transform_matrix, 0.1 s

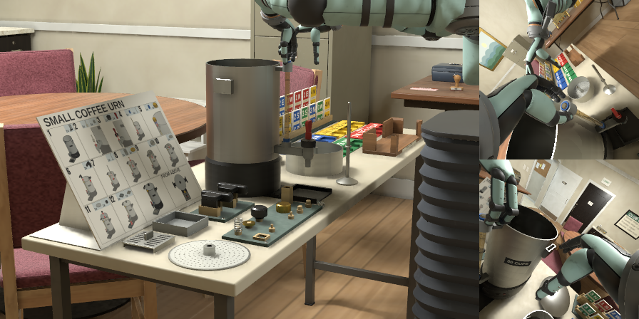R 553 -93 339, 18 31 -93, 95 20 25, 81, tips 13 -10 103, 18 89 104, 3 90 105. L 519 53 347, -2 -7 -100, -16 98 -7, 30, tips 13 -18 104, 20 -59 105, 5 -62 105. Base. Camera -260 1742 548, 46 -85 -24, -88 -48 0
right matrix: -0.264 0.948 0.181 0.553 0.930 0.200 0.310 -0.093 0.257 0.250 -0.933 0.339; gripper: 0.081; thumb: 0.013 -0.010 0.103; index: 0.018 0.089 0.104; middle: 0.003 0.090 0.105
left matrix: -0.986 -0.163 -0.024 0.519 -0.161 0.984 -0.072 0.053 0.035 -0.067 -0.997 0.347; gripper: 0.030; thumb: 0.013 -0.018 0.104; index: 0.020 -0.059 0.105; middle: 0.005 -0.062 0.105
base: 0.000 0.000 0.000

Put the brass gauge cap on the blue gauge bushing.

right matrix: -0.272 0.946 0.178 0.554 0.927 0.208 0.311 -0.093 0.258 0.249 -0.933 0.340
left matrix: -0.986 -0.163 -0.023 0.518 -0.161 0.984 -0.072 0.054 0.035 -0.067 -0.997 0.351; gripper: 0.028; thumb: 0.012 -0.019 0.104; middle: 0.005 -0.059 0.105
